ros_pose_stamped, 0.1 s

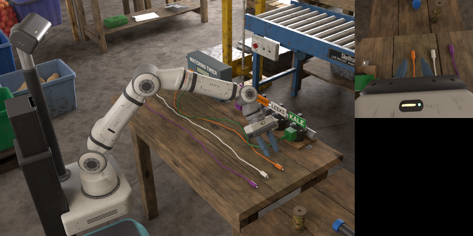R 641 -377 901, 10 -62 -78, -99 -15 -1, 36. Base. Camera -128 -1329 1834, 33 77 -54, 90 -43 -7
pose: {position: {x: 0.6412, y: -0.3768, z: 0.9007}, orientation: {x: 0.714, y: -0.615, z: 0.255, w: 0.216}}
gripper: {position: 0.0355}
base: {forward: 0.0000, left: 0.0000, turn_left: 0.000}

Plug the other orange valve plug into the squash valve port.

pose: {position: {x: 0.6424, y: -0.3839, z: 0.8964}, orientation: {x: 0.711, y: -0.618, z: 0.254, w: 0.217}}
base: {forward: 0.0001, left: 0.0000, turn_left: 0.000}
